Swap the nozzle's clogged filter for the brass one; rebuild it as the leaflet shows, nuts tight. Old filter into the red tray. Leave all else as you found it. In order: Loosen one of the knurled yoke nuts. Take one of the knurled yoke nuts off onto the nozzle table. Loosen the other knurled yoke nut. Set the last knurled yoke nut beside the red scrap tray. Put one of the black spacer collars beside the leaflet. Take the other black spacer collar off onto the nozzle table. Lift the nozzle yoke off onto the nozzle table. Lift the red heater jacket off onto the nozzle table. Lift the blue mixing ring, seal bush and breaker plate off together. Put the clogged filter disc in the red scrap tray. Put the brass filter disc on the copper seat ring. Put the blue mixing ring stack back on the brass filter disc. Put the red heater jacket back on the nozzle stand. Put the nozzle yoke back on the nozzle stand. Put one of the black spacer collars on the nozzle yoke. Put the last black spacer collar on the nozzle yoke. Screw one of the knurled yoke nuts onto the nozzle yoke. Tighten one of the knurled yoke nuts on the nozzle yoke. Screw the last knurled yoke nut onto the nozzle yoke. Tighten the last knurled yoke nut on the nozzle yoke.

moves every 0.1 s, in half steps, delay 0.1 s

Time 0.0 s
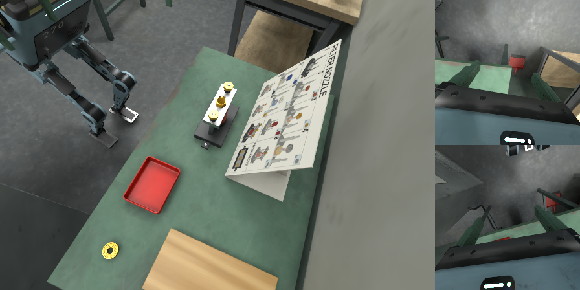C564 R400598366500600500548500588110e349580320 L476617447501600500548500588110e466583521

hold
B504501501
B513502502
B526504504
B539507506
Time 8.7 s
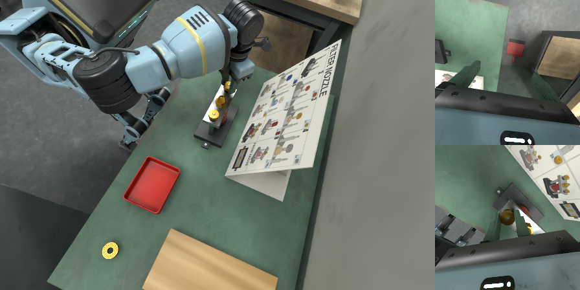C564 R519633366500600499570500429029e454589325 L533617438501600500543500590110e518583511

R501498498501390498500
R501498498500392500500e501508498
R501498498500394500500
R501498498500392500500
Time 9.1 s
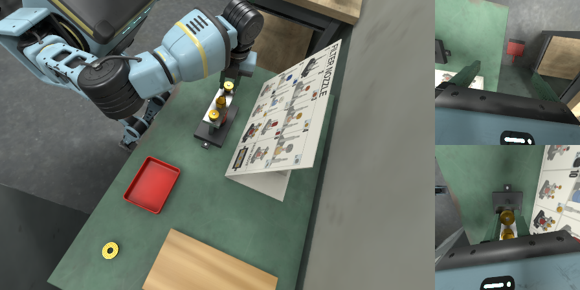C564 R519633366500600500600500503029e455592325 L533617438501600500543500590110e518584511

R501498498500390500500
R501498498500392500500
R501498498500394500500
R500498497501392498500e498504496
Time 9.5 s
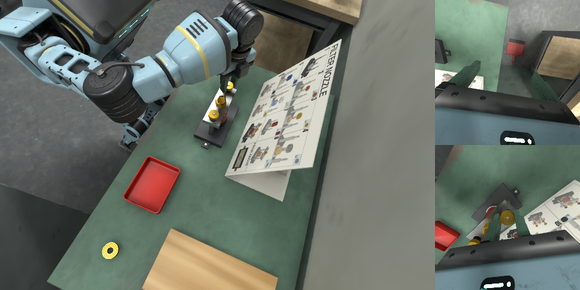C564 R519633366500600500566500575029e456596324 L533616438501600500543500590110e518584511

R500498497501392498500
R500498497498392499500
R500498497498400499500
R500498497500436500500
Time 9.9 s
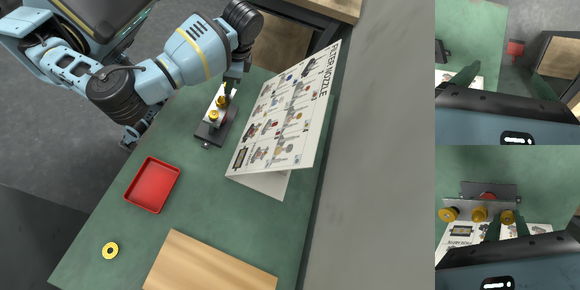C564 R519633366500600500492500600029e457597324 L533617438501600500543500590110e518584511

hold
hold
R500498497500500500500
hold
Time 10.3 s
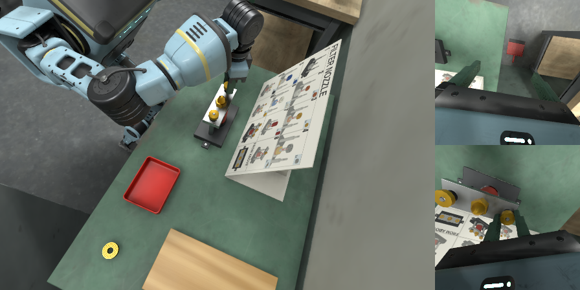C564 R519633366500600500482500598029e457598324 L533617438501600500543500590110e518584511

R500500500
hold
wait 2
R500500497500546500510
R500498497500592500506
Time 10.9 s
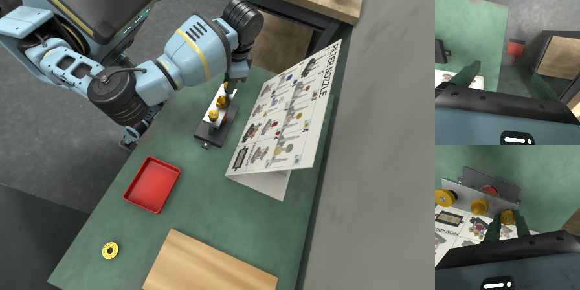C564 R519633366500600500505500600029e457597324 L533617438501600500543500590110e518584511

R500498497500608500500
R500498497500610500500
R500498497500610500500e496482502
R500500500500608500500
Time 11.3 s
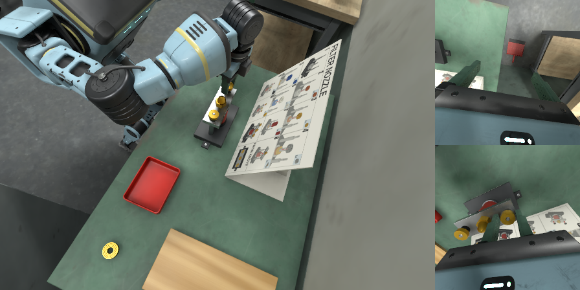C564 R519632366500600500570500572035e456595324 L533617438501600500543500590110e518584511

R499500502500608500500
R499500502500608500500
R500500500500608500500
R500500500502608501500e493482502
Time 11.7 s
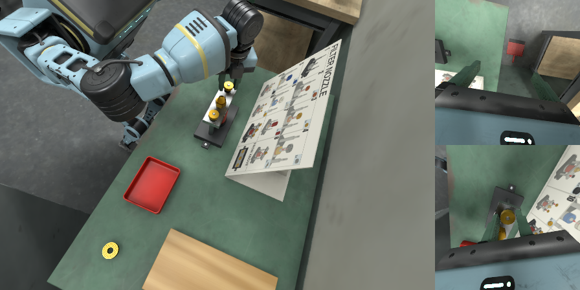C564 R519633366500600500599500488035e455593324 L533617438501600500543500590110e518584511

R500500500502608501500
R502498501500608500500
R502500501500608500500
R500500500500608500500
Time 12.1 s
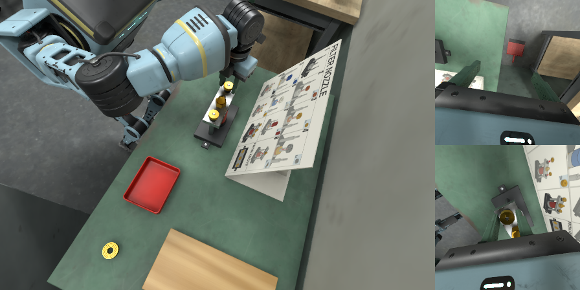C564 R520633366500600500567500426035e454589325 L533617438501600500543500590110e518584511

R500500500500608500500
R500500500500610500500e494478505
R499500502500608500500
R499500502500608500500
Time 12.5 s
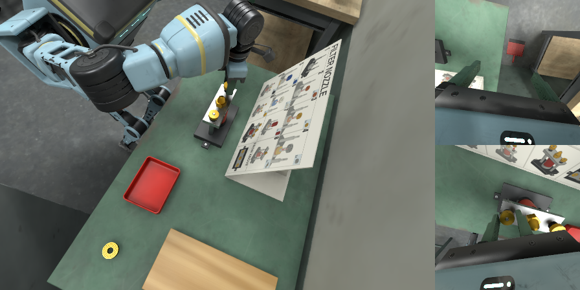C564 R519633366500600500481500402035e453585326 L533616438501600500543500590110e518584511

R500500500500608500500
R500500500500608500500
R502500501502608501500e493478510
R500500500502608501500
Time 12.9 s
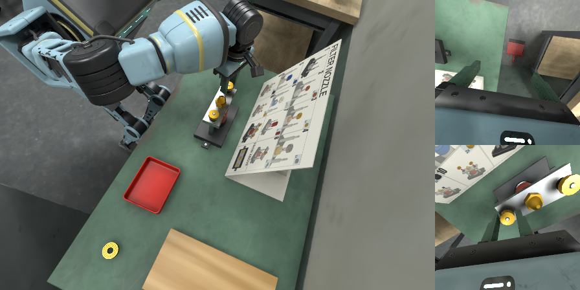C564 R519633366500600500421500439035e452582327 L533617438501600500543500590110e518584511

R500498500500608500500
R499500502499608502500
R499500502500608503500
R500500500502608501500
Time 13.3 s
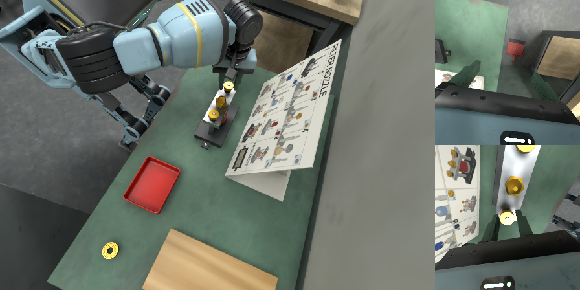C564 R519633366500600500401500516035e451577330 L533617438501600500543500590110e518584511

R502500501500608500500e492476514
R500500500500600500500
R500500500500562500500
R500500500
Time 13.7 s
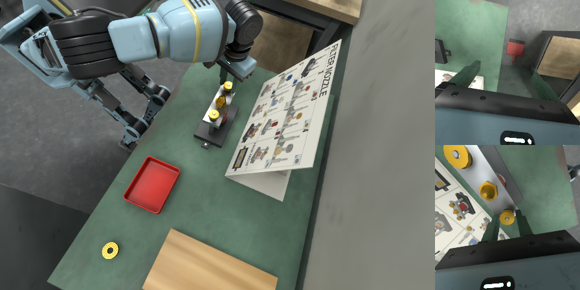C564 R519633366500600500433500574035e449573332 L533616438501600500543500590110e518584511

R500500500500502500500
R500500500500500500500
hold
R500500500500492500488
R500500500500454500500
